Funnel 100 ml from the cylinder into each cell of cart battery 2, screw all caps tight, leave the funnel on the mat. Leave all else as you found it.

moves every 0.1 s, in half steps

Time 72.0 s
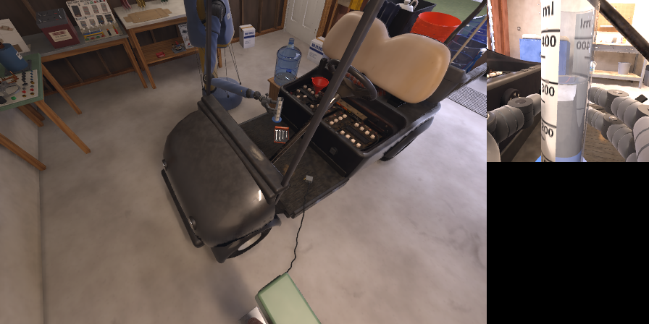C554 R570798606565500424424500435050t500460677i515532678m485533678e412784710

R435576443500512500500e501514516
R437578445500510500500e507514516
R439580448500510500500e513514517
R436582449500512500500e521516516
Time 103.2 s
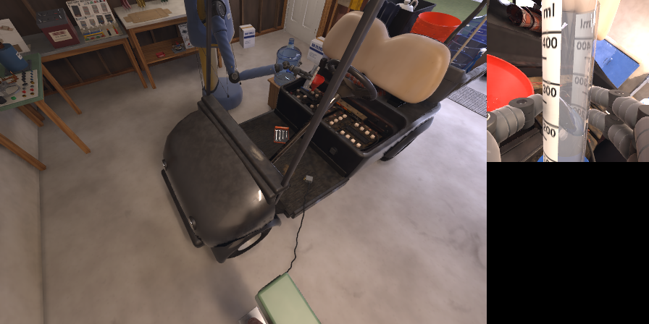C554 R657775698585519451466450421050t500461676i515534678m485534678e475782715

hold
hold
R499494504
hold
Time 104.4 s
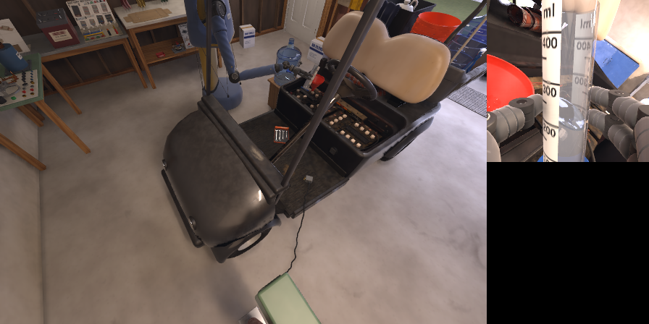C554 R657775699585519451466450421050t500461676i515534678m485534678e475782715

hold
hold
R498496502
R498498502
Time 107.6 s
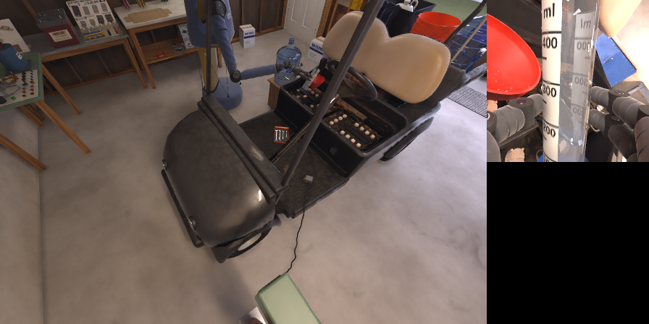C554 R657779699582525448476433429050t500461676i515534678m485534678e478779712

R500472502523500474500e484522517
R496478501521500475500e483520517
R496486499513500484500
hold
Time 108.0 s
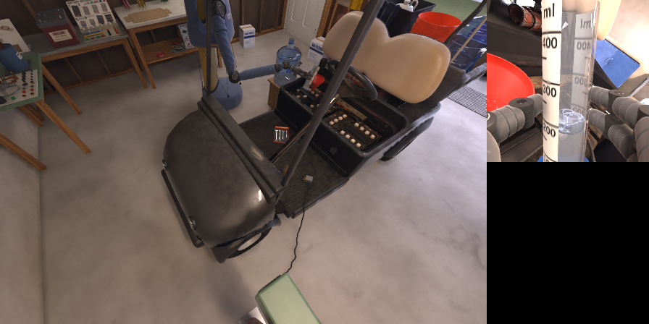C554 R657775699585519452466450420050t500461676i515534678m485534678e475783715

hold
R500494502
R500494502498500500500
hold
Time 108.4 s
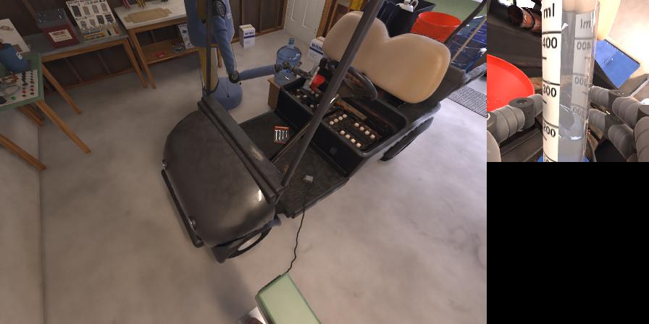C554 R657775699586518452466450420050t500461676i515534678m485534678e475783716

R498494502
hold
hold
hold
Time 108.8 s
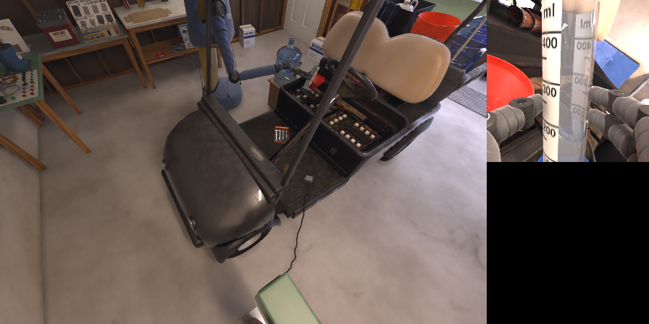C554 R657775698586518452466450420050t500461676i515534678m485534678e475783715

hold
hold
hold
hold
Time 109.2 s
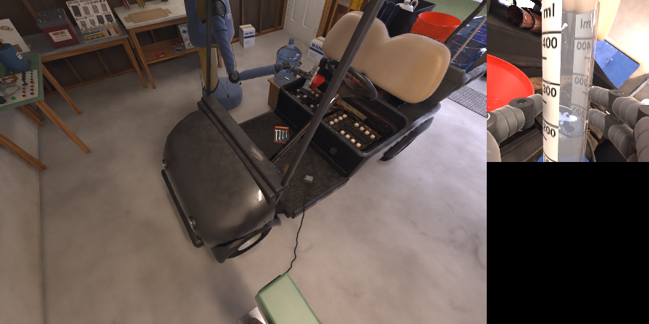C554 R657775698586518452466450420050t500461676i515534678m485534678e475783715

hold
hold
hold
hold
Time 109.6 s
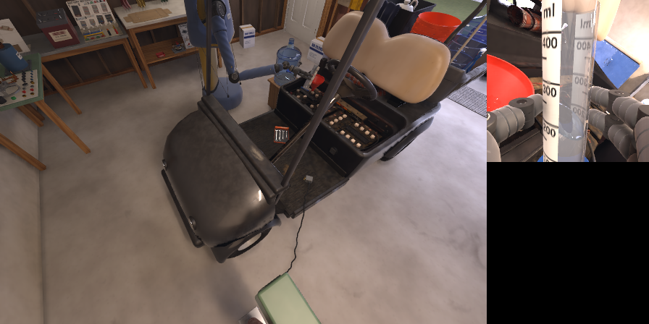C554 R657775698586518452466450420050t500461676i515534678m485534678e475783715

hold
hold
R494490499503500496500
R491484496508500489500
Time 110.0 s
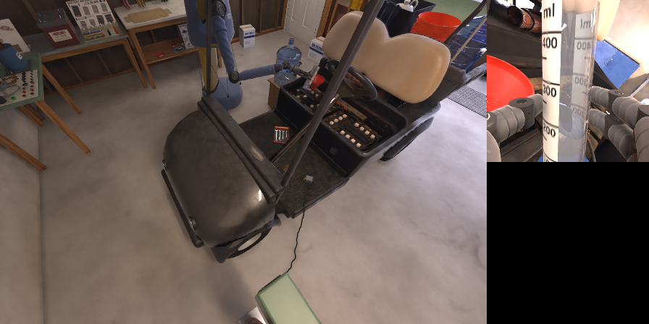C554 R657775698586518452465451420050t500461676i515534678m485534678e474783716

R485478493513500484500
R481472490518500481500
R478468488523500478500
R476468485523500474500e472514507
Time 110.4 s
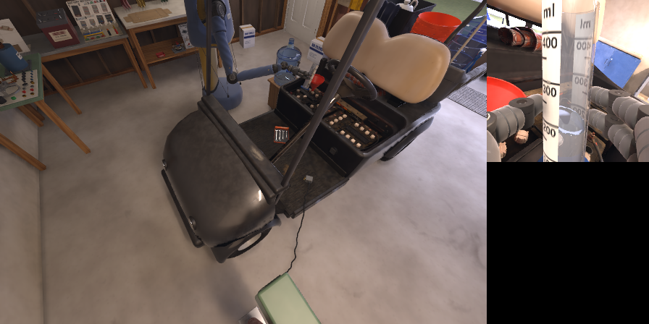C554 R653770696588512454459469414050t500461676i515534678m485534678e469786717

R473470483523500474500e471514505
R470470478521500474500e468514506
R463474471521500475500e462514505
R454476463518502479500e457510500
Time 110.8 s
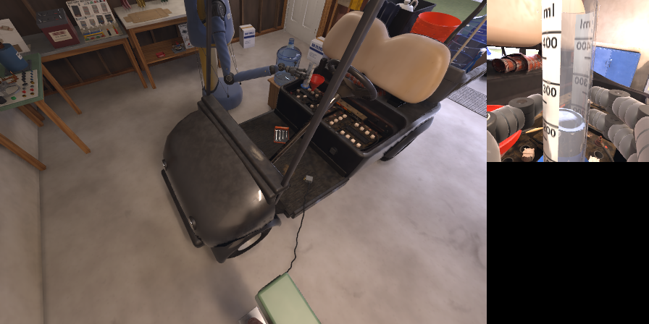C554 R646764690589503455456493411050t500461676i515534678m485534678e461789718

R442482452510506488500e451502489
R432486440503510494500e445496479
R423488433498510498500e438490472
R418494427498510500500e430486470
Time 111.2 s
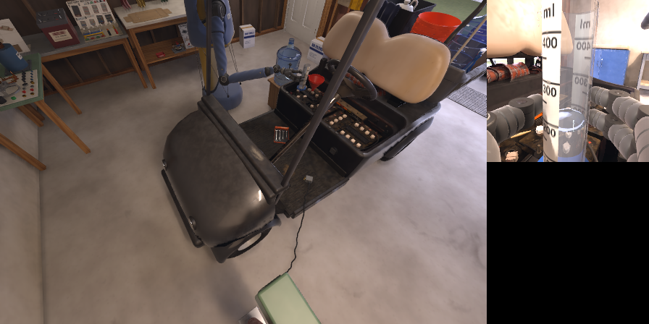C554 R631762677587500451451500413050t500461676i515534678m485534678e448788714

R415494423498510500500e428484470
R415496423500510500500e428482472
R417502423500510500500e429482476
R417510421498512500500e432482481
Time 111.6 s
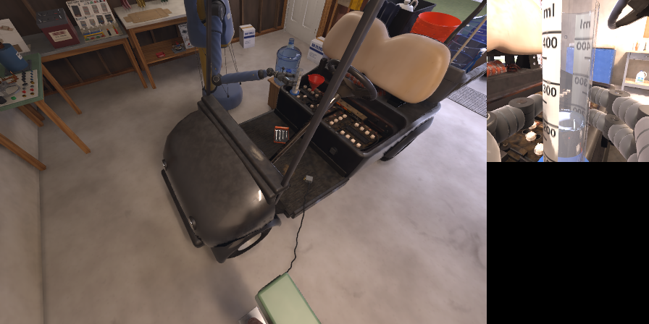C554 R612762660583500445445500417050t500461676i515534678m485534678e431784707

R421518422498512500500e437486488
R425526423500512500500e444490493
R427536423500514500500e453496501
R429544425500516498500e460500507
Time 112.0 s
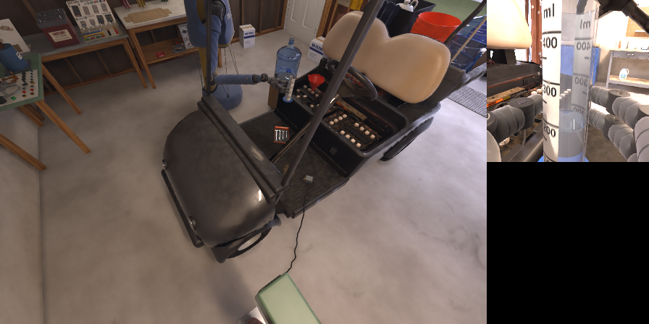C554 R595769642578500437437499422050t500461676i515534678m485534678e418781705

R433548426498514498500e466502508
R433554424498514500500e471504511
R433558426500516500500e477506514
R434558428500514500500e483508513
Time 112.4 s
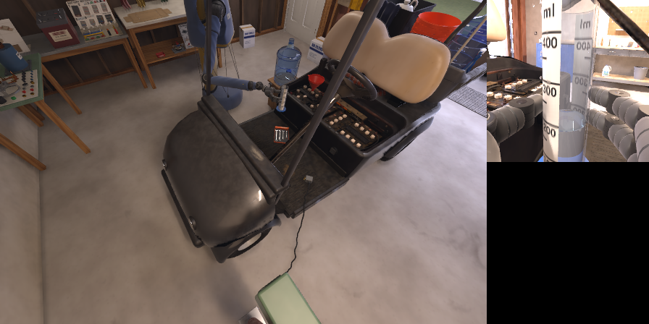C554 R580782624571500430430500429050t500461676i515534678m485534678e410781707

R438562431500514500500e487510514
R438564431500514500500e493512515
R439570435500512500500e497512516
R440574440500510498500e501512516
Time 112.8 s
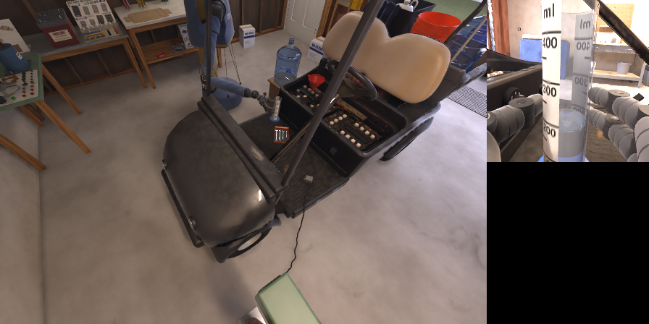C554 R566798608564500424424500436050t500461676i515534678m485534678e407783710

R442576442500510498500e507514516
R444580443500512500500e515518517
R446580443500512500500e521518516
R445580445500510500500e526516515
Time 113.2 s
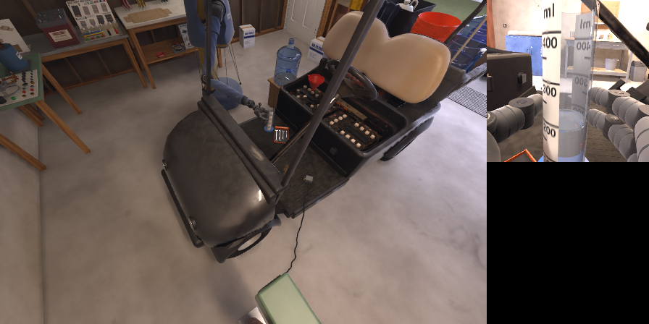C554 R553816595559499419419501441050t500461676i515534678m485534678e409786713

R443582444500510500500e532518514
R447582447502510498500e540518514
R459580460502508498500e548518513
R474574475500506500500e554518514
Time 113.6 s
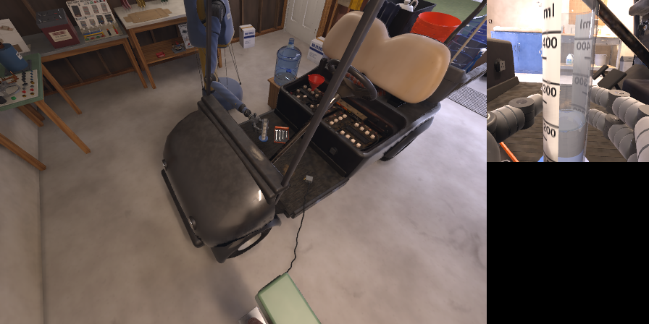C554 R542836583554499416416502446050t500461676i515534678m485534678e416789716

R488560490e550516514
R496540499e541512512
R500524502e531508508
R500516502e524506504
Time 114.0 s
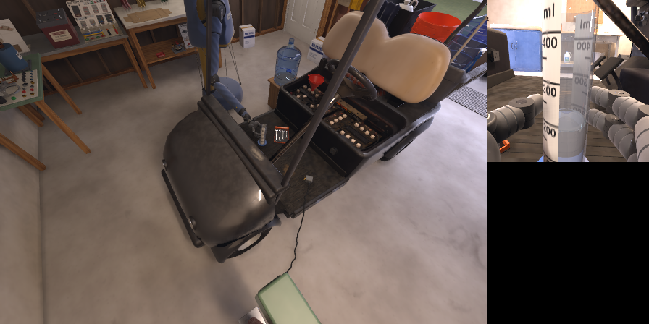C554 R540847582552499415415501447050t500461676i515534678m485534678e424792718

R500504502e516502501
hold
hold
hold
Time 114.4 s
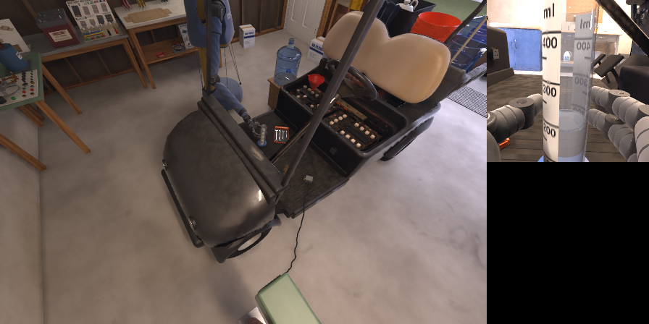C554 R540849582552499415415501448050t500461676i515534678m485534678e425792719

R500496502t500514497i500488498m500488498
R497496504t500501500i500499500m500499500
R497494506t500498500i500501500m500501500
R495494507t500498500i500503500m500503500
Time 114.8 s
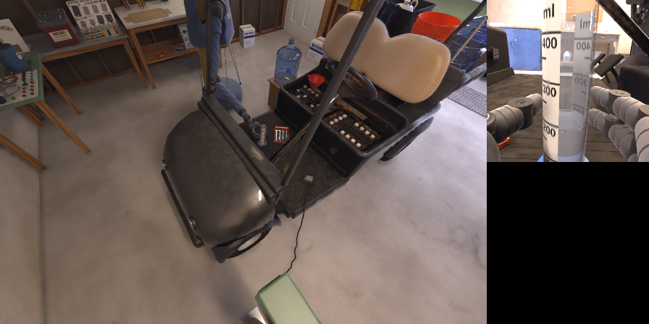C554 R540849582552499415415501448054t500459677i515535678m485536679e424792719

R488494522t500497500i500504500m500504500
R476492540t500493500i500510500m500509500
R464490558t500485500i500517500m500516500
R462480572500500500500t500478500i500523500m500523500e426506527
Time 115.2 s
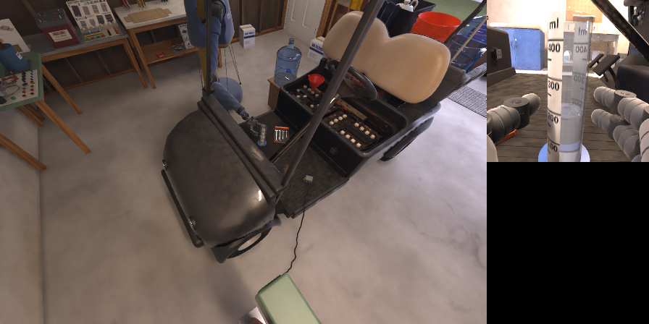C554 R535848590552500415415501448070t500452677i515544679m485544679e414794723

R480458576504500503500t500474500i500526499m500526499e418494515
R503432572507498505500t500476500i500526499m500527499e424484504
R527408562511496508500t500472499i500527499m500527499e441476491
R544396555513494509500t500477498i500528497m500527497e457470478
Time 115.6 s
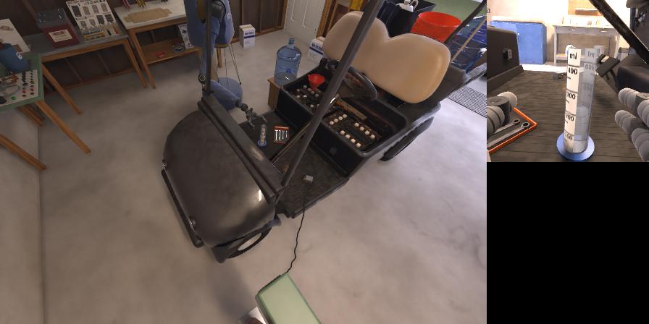C554 R535835606553507415415501447134t500420677i515576678m485577678e397790724

R553390553513494509500t500473490i500527491m500527491e473470470
R553390553514496511500t500480489i500521490m500521490e486474469
R553390553514496511500t500487492e496476467
R555392553514494511500e508480467
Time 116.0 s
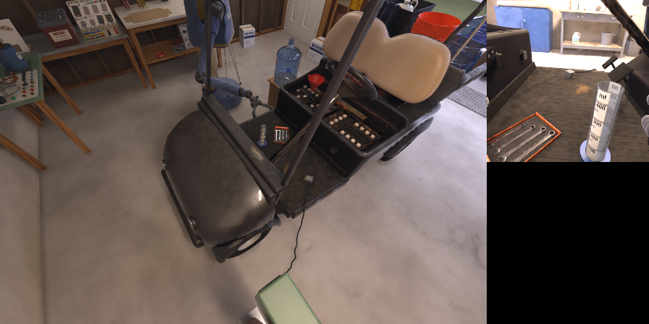C554 R547812618554521419417500445152t500393667i515604669m485605669e393784718

R562402559512494510500t500497498e524486472
R569412564513496509500t500499500e541494475
R576428571515496509500e559504481
R581436576514496511500t500501500e572510485
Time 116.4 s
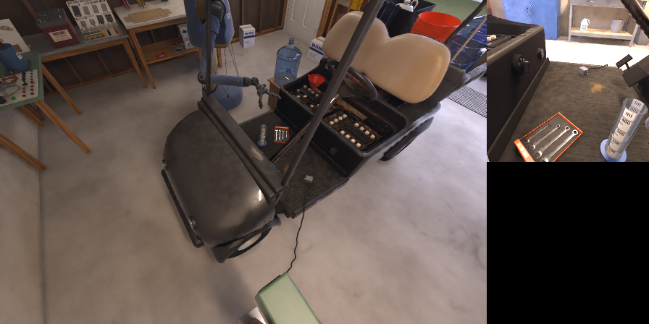C554 R562794632555533423419500442152t500391666i515607668m485607668e401783712

R585442579512496510500t500501500e584512487
R587444580512496510500e593512491
R587446580514494511500e600512497
R586444582515494509500
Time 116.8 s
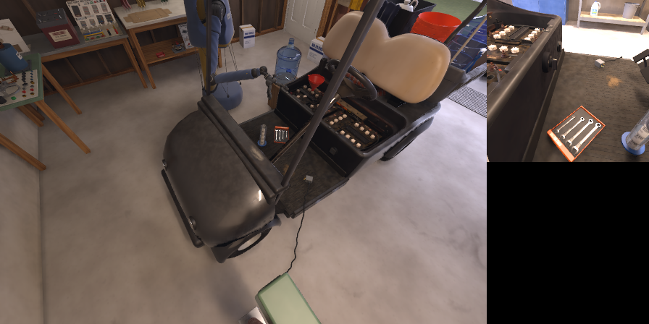C554 R581783650554545428420499440152t500392666i515607668m485607668e422784708

R584444581515496509500
R586446582514496511500
R590454582512496510500
R593464581512496510500
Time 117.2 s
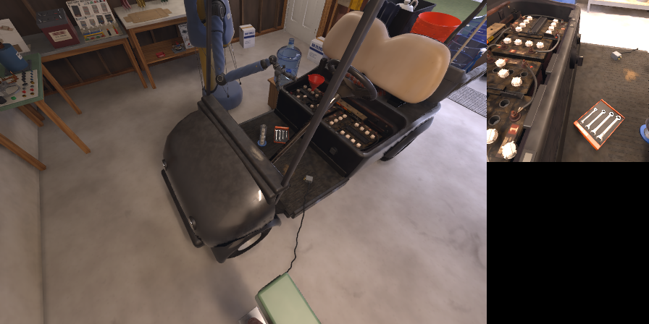C554 R600773667551555434422499438152t500392666i515607668m485607668e447782705

R595474579514494511500
R598484582514494511500
R598494582514496511500
R599496578515496509500
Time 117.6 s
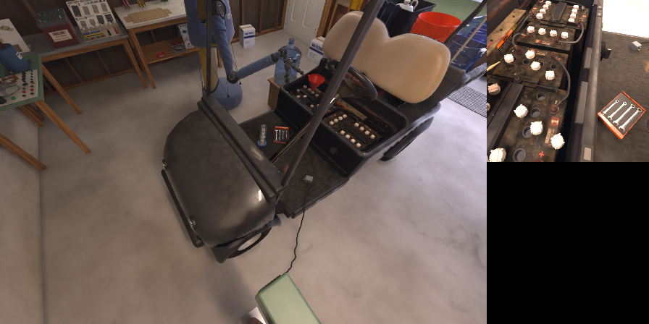C554 R622770685548566442423499436152t500392666i515607668m485607668e475780712

R599500580515494509500
R599500580512494510500
R599500578512496510500
R598498576512496510500
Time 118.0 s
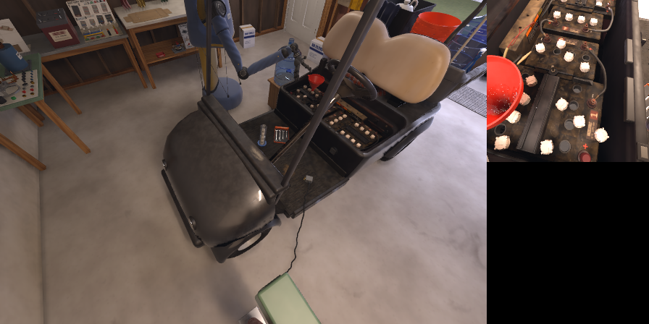C554 R645772702543575450425499433152t500392666i515607668m485607668e501777726

R598502576512496510500
R594508573513496509500
R582522562
R568534550502498500500
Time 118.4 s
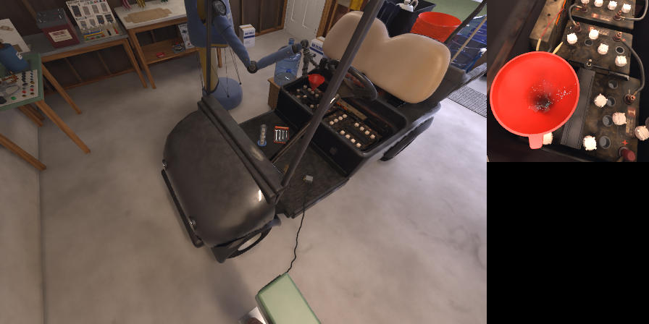C554 R666775718539582458427499432152t500392666i515607668m485607668e522771742

R547534531
R531524520
R512512510
R502502502
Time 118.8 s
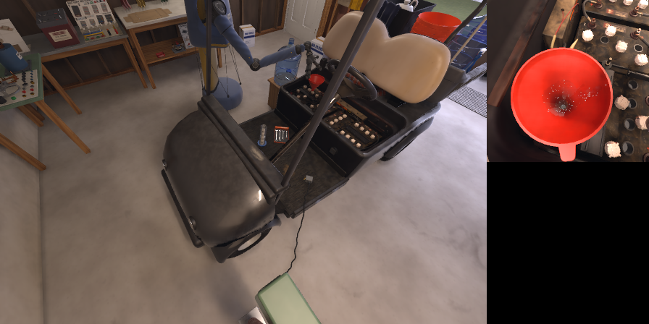C554 R674781723539582458427499431152t500392666i515607668m485607668e527769747

hold
hold
hold
hold
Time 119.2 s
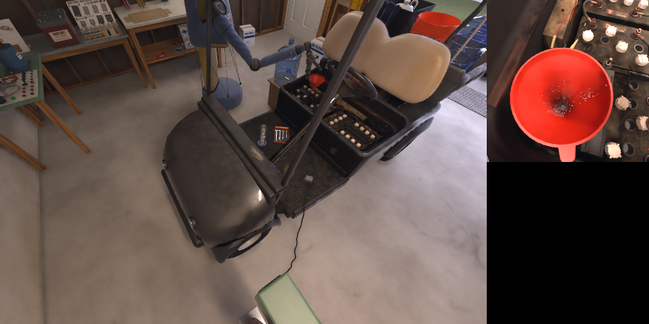C554 R674781723539582458427500431152t500392666i515607668m485607668e526769747

hold
R498496500
hold
hold
